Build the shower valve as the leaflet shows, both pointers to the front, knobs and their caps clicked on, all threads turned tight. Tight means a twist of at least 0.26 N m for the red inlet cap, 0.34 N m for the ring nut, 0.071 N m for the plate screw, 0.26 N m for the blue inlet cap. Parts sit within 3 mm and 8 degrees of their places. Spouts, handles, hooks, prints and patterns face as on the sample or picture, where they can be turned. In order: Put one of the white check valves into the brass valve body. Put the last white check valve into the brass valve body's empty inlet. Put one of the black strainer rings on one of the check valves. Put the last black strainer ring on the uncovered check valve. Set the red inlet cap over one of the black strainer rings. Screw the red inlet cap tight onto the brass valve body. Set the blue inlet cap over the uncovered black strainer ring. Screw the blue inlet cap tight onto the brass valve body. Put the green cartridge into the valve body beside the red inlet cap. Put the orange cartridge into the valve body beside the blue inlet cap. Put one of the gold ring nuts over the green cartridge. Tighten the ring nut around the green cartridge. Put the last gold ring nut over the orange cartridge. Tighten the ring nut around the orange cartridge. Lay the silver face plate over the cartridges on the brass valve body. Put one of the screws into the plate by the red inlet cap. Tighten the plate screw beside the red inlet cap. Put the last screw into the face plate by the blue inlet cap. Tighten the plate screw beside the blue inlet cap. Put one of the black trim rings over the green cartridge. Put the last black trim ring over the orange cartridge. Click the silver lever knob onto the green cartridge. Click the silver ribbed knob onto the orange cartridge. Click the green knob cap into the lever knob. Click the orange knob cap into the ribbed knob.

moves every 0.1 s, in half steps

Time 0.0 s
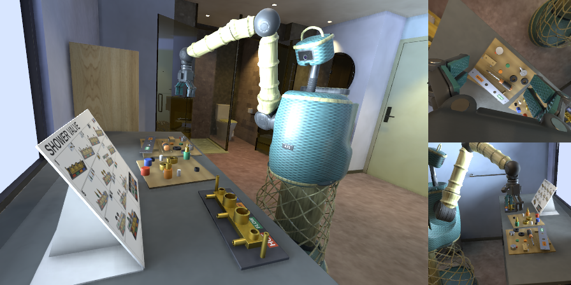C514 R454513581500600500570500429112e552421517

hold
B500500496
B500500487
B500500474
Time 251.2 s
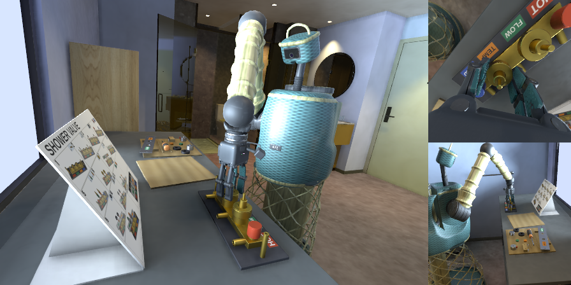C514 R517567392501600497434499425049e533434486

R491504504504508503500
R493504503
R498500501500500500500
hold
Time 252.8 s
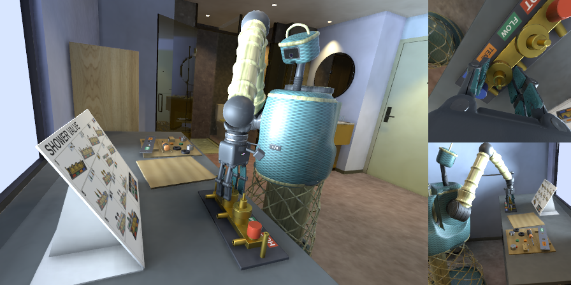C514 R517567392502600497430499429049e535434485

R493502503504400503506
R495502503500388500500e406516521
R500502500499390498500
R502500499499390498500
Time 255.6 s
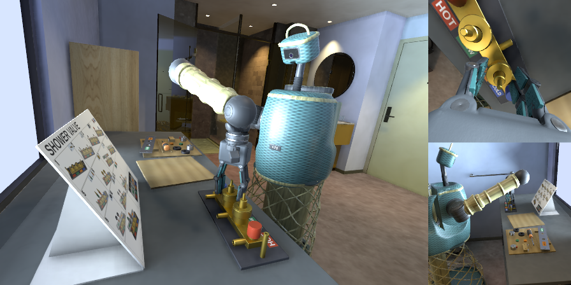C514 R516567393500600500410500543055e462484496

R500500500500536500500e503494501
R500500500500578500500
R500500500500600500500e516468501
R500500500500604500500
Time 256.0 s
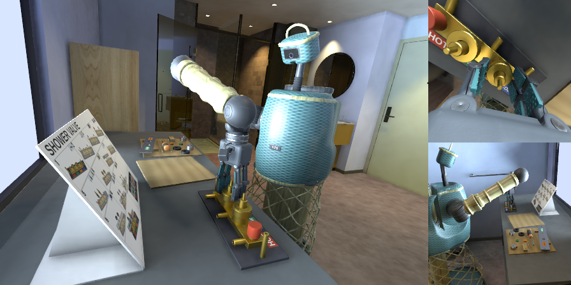C514 R516567392501600499433501574049e465480496

R500500500500606500492e523462498
R500500500501606502500
R500500500503606501500e528460498
R500500500503606501500
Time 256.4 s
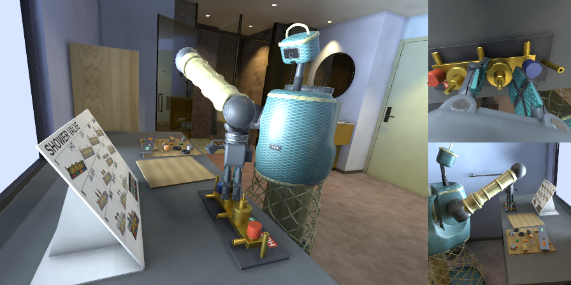C514 R516567393501600499517501599049e470471496

R498502501503608501500e536456496
R498502501503610501500
R498502501503610501500e543456493
R498502501504610500500
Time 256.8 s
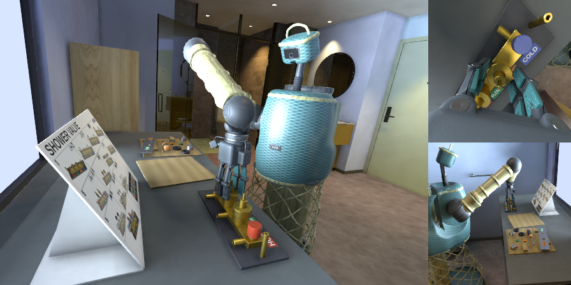C514 R517567393501600498584500554049e478461496

R498502501504610500500e551456491
R498502501503608501500
R496502502503608501500e559454489
R496502502503610501500
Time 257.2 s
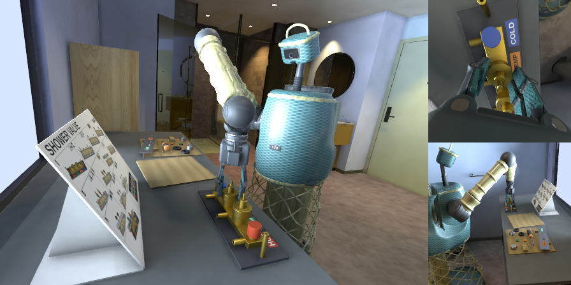C514 R517567392502600499599498484049e490451494

R496502502503610501500e569458487
R496502502504610503500
R495504503504610503500e581462483
R495504503504610505500
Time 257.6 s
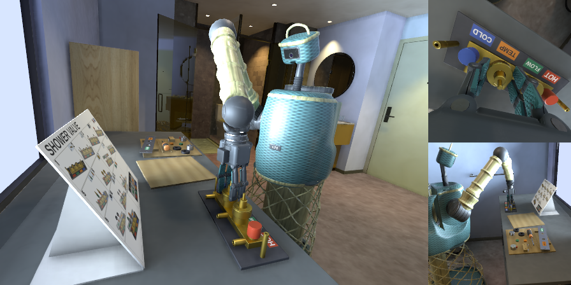C514 R517567392503600498544497410049e505442492

R495504503504608505500e589470477
R495504503504608505500
R493504503505610502500
R493504503505612502500e593488473
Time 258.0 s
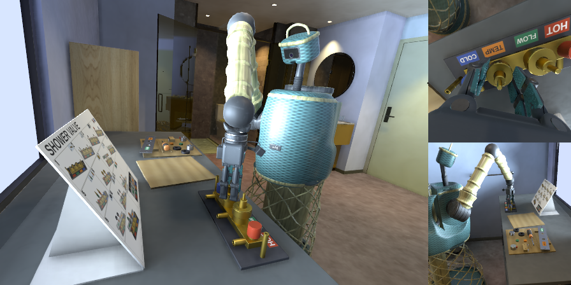C514 R517567392502600497474497404049e524436488

R493504503506586504500e574494478
R493504503505540502500e540500485
Re514502491
R493502503503500501500
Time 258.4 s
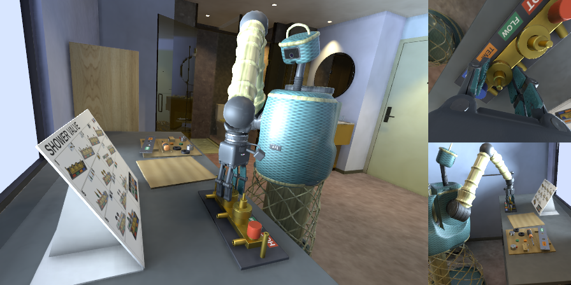C514 R517567392501600498431499428049e533434485

hold
R498500501500500500500
hold
hold
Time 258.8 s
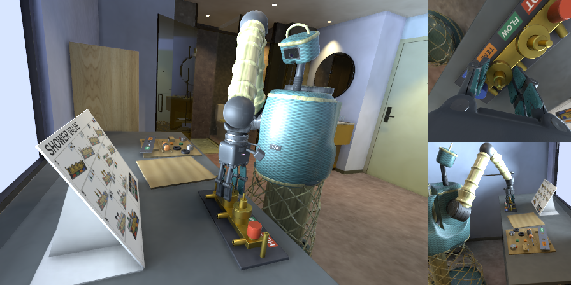C514 R517567392501600497431499428049e534434485

hold
R500500500500500500500
hold
hold
hold
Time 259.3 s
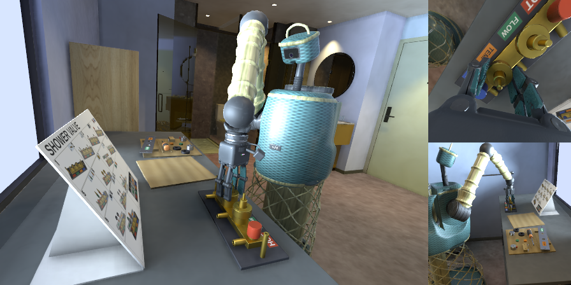C514 R517567392501600497430499429049e534434485

R496502502503450501510
R493502503503404501506e425514514
R493502503500390500500e408518520
R498502501500388500500e409522519
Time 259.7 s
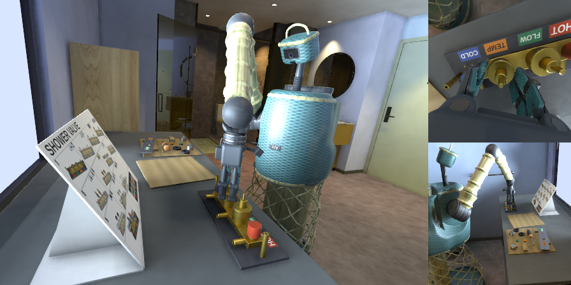C514 R516567393501600499479499402055e521437488

R504500498500388500500
R504500498499392498500
R503500501499392498500e417536516
R501500502499390498500
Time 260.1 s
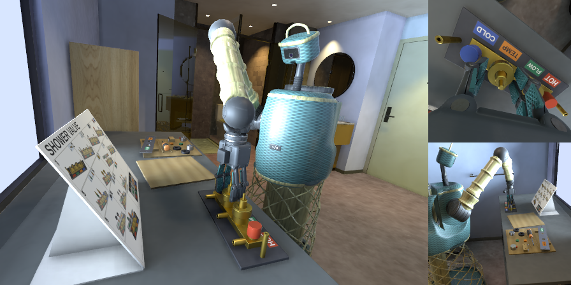C514 R516567392501600499559498419055e503443492

R500500500500390500500
R502498499500390500500e430546512
R503498501499390498500
R500500500499392498500
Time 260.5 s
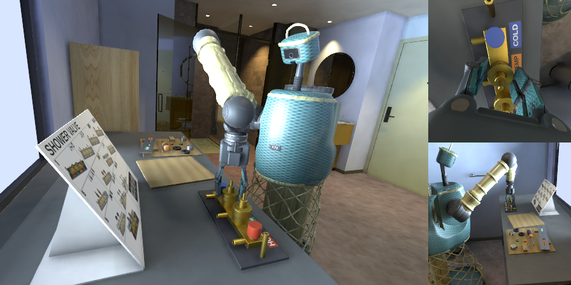C514 R516567393501600499600499501055e487453494

R502500499500392500500e445548506
R502500499500390500500
R500502500499390498500e452550506
R502500499499390498500
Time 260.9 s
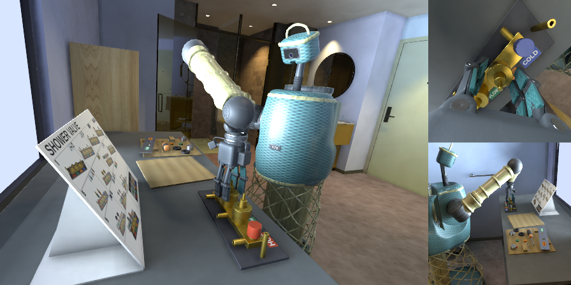C514 R516568393501600500566499575055e476463495

R502500499500390500500e461546503
R502500499500392500500
R502500499499394498500e468544502
R502498499499396498500
